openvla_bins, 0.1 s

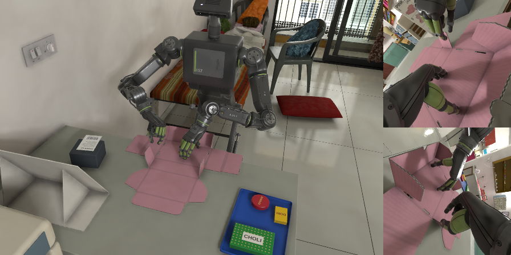R -164 62 1440, -14 98 13, 96 17 -24, 8, tips 15 31 124, 16 63 125, 6 44 74, -10 40 65, -22 40 58. L -7 108 1492, -3 85 53, 74 -34 58, 91, tips 15 5 124, 21 -101 125, 4 -101 125, -12 -102 122, -28 -100 105. Base. Camera 1703, 3 -84 -55

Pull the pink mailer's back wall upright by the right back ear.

124 128 121 142 130 125 45 128 127 128 128 129 128 128 128 128 128 128 128 128 128 128 128 128 128 128 128 128 203 128 128 128 128 128 128 128 128 128 128 128 128 128 128 128 128 128 128
